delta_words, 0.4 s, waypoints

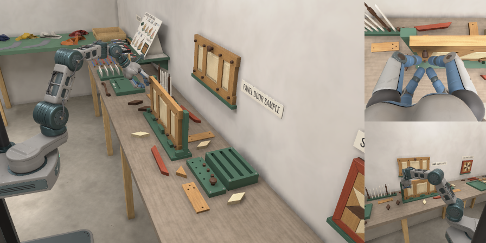R -211 664 1628, 54 81 21, -27 41 -87, 21, tips 0 -25 157, 23 0 156, 0 15 153, -15 0 153. Base. Camera 888, 1 49 87, 100 -2 0

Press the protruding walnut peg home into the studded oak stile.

R left 3 near 1 tipaway 0 open 11t500500500i502500501m500510504r490500504 B500500500
